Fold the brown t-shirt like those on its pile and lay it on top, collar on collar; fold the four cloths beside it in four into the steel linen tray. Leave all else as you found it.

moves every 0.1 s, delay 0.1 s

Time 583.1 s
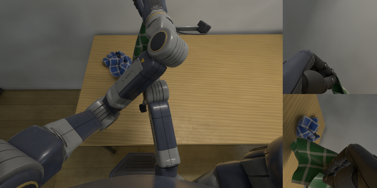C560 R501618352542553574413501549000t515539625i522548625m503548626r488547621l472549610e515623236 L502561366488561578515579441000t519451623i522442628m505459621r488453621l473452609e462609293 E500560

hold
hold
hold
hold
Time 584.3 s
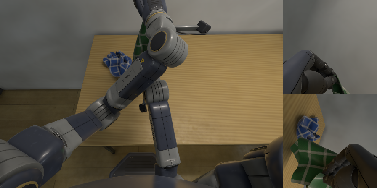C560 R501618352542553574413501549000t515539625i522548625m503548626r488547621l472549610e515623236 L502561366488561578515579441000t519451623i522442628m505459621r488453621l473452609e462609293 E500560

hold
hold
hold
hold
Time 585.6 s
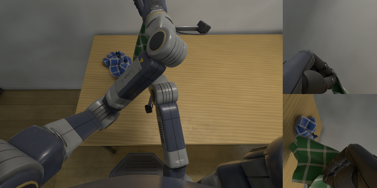C560 R506618351535554577411492546000t515539625i522548625m503548626r488547621l472549610e526627236 L503561366490561579514579440000t519451623i522442628m505459621r488453621l473452609e462609293 E500560

R520499495502496508500e550510502 L501499498500503500500
R518497496503496508500e535505498 L500499499501503500500
R517495496503496509500 L500498498501503500500
R518496494503496509500 L499498498500503500500
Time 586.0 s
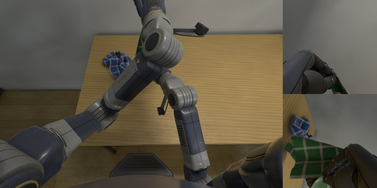C560 R513616350523554581410479539000t515539625i522548625m503548626r487548622l472549610e538629234 L503561366494561579511579440000t519451623i522442628m505459621r488453621l473452609e460610293 E500560

R519496493503496509500 L498498498500503500500
R519496493504495509500r500499500 L498498498500503500500
R519496493504495510500 L499498498500503500500
R519496493503495510500 L499498498501503499500
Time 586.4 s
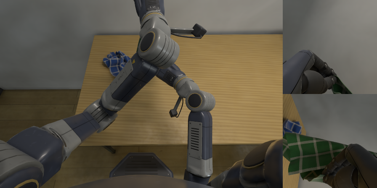C560 R521614347509552585412465531000t514540625i522548625m503549626r487550623l473549610e533627229 L504561366498561579508579439000t519451623i522443628m505459621r488453621l473452609e460611292 E500560

R517495493503495510500r502493496 L498498498501504499500
R515495493503496511500r502492496 L497498498500504500500
R513495492502495511500 L497497498500504500500
R512494492501495509500r501494497 L497497498501505499500
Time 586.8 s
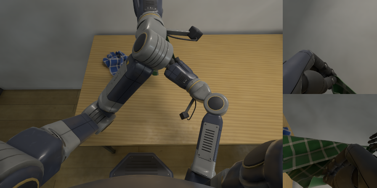C560 R526611344494548588416451521000t514540625i522548625m503549626r487549623l473549610e531627230 L504561365503561579504579438000t519451623i522443627m505459621r488453621l473452609e458612291 E500560

R511493492498494508500 L496497498501507499500
R510492491495493508500r502493497 L494497498500508499500
R510490491494492507500i496479489 L493498498500509498500
R509489490494492507500 L492498498500509498500
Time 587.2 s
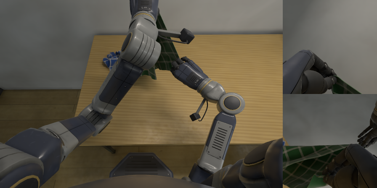C560 R529607341479551584419443515000t514540624i522548625m503549626r488550623l473549610e536629235 L503561364514561578498579438000t519451623i522443627m505459621r488453621l473452609e453615290 E500560

R508488489494492507500 L491498497500509499500
R508487489494492507500 L491498497500509499500
R508486489494492507500 L490499497500509498500
R507486488493493507500 L489499497500510498500
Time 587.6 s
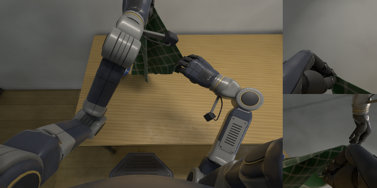C560 R532601336464554576424436510000t513540624i522548625m503549626r488549623l473549610e545630241 L500561363525561575491579439000t519451623i522443627m505459622r488453621l473452609e448617288 E500560

R506486487493493507500 L489499497500510499500
R505485487494492507500i496479489 L488500497500509499500
R504485488494492507500 L488500497500509498500
R504485488494492507500 L488500496500510498500
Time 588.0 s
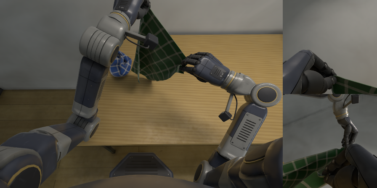C560 R533595331450557566429429507000t513541624i522548625m503549626r488547622l473549610e553630245 L497561362537561571483579441000t519451623i522443627m505459622r488453621l473452609e442618286 E500560

R501485487494492506500 L488500496500511499500
R498484486493492504500 L487501496499511499500
R493482485493492502500 L484503495499511499500
R490480485493492502500 L482504494499512499500
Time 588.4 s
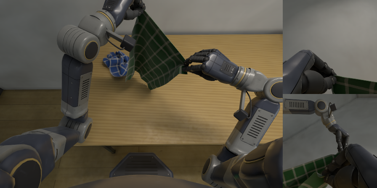C560 R532588325439559553433426506000t513541624i522548625m503549626r489543620l473549610e560629249 L492562360549560563475579444000t518451623i522443627m505459622r488453621l473452609e435619284 E500560

R487480485493491502500 L481505493499513498500
R486481485494491502500e520494511 L481507493499513498500
R486483485494492502500 L482508493499512499500
R487486486494492502500 L484508493499512499500
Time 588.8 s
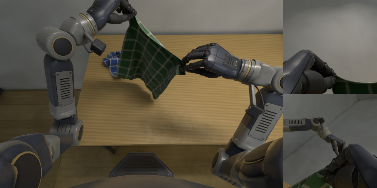C560 R526580318432562539434425505000t513541624i522547625m503549626r489543620l473549610e568627254 L484564357560560553467579448000t518451623i522443627m505459622r488453621l473452609e429621280 E500560

R489491488494492501500 L487508494499512499500
R492495490494493501500 L489510495499512500500
R493498490495494501500 L492513495499512501500
R494500491496494501500 L494515495499512502500
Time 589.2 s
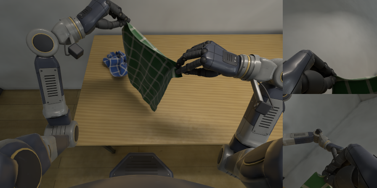C560 R522577313428564526435424505000t513541624i522547625m503549626r489543620l473549610e571625257 L480569355569560540458578454000t518451623i522443627m505458622r488453621l473452609e426621278 E500560

R495500492497495501500 L495516495500511502500
R497500494498496500500 L496517496500510502500
R498501495498497500500 L497515496499508501500
R498501496498498500500 L498511497499506501500
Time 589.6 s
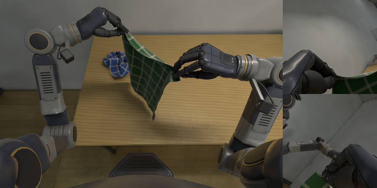C560 R520578311426565519435424504000t513541624i522547625m503549626r489543620l473549610e571625258 L479576353573562529450577461000t518451623i522443628m505458622r488453621l473452609e425621278 E500560

L500506498
R500499498500499500500
hold
hold
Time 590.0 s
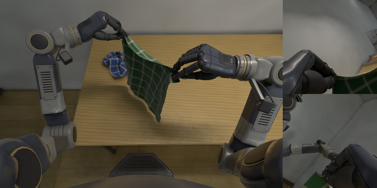C560 R520578310426565517435424504000t513541624i522547625m503549626r489543620l473549610e572625258 L479578353573563527448577462000t518451623i522443628m505458622r488453621l473452609e425621277 E500560

hold
hold
hold
hold
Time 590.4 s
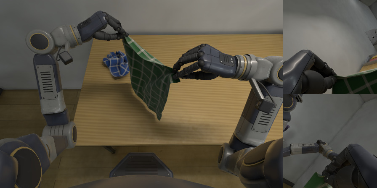C560 R520578310426565517435424504000t513541624i522547625m503549626r489543620l473549610e572625258 L479578353573563527448577462000t518451623i522443628m505458622r488453621l473452609e425621277 E500560

hold
hold
hold
hold
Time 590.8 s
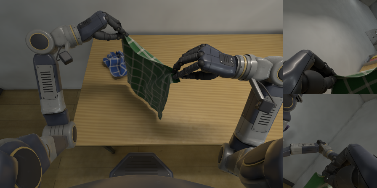C560 R520578310426565517435424504000t513541624i522547625m503549626r489543620l473549610e572625258 L479578353573563527448577462000t518451623i522443628m505458622r488453621l473452609e425621278 E500560

hold
hold
hold
hold
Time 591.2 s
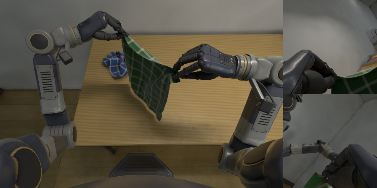C560 R520578310426565517435424504000t513541624i522547625m503549626r489543620l473549610e572625258 L479578353573563527448577462000t518451623i522443628m505458622r488453621l473452609e425621278 E500560

hold
hold
hold
hold
